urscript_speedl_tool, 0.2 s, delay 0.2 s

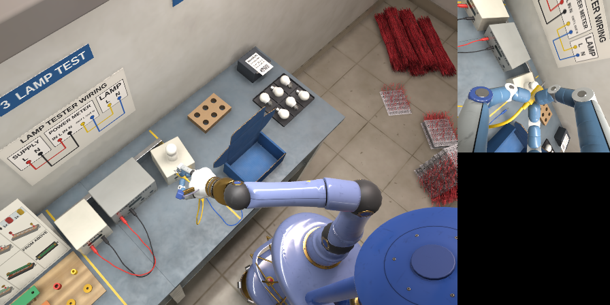R -72 1055 428, -63 63 46, 26 -39 89, 9, tips 0 -14 132, 9 6 131, -12 8 131. Base. Camera 1437, 6 90 44, 100 -7 0

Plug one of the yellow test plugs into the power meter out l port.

speedl(in_tool([-0.141, -0.164, 0.062, -0.03, -0.14, 0.09]), a=5)
rq_move(255)
set_thumb([0.000, 0.000, 0.000])
set_index([0.000, 0.000, 0.000])
set_middle([0.000, 0.000, 0.000])
set_base([0.000, 0.000, 0.00])
